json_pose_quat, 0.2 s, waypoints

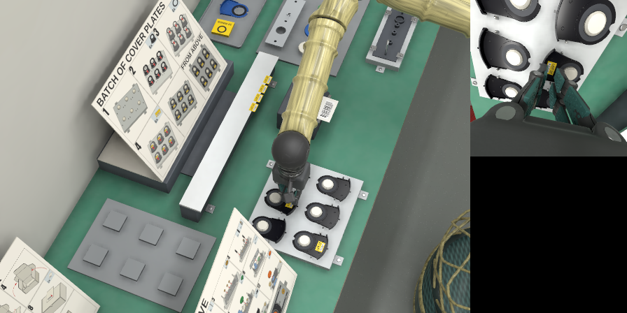R 719 -41 56, -4 -9 -99, 91 -42 0, 16. Base. Camera 828 912 1716, 2 -54 -84, -100 3 -4
{"arm": {"position": [0.719, -0.041, 0.056], "rotation": [0.027, 0.841, 0.539, -0.044], "gripper": 0.016}, "base": [0.000, 0.000, 0.000]}

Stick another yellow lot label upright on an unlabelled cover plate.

{"arm": {"position": [0.720, -0.035, 0.057], "rotation": [0.000, 0.843, 0.538, -0.021], "gripper": 0.036}}
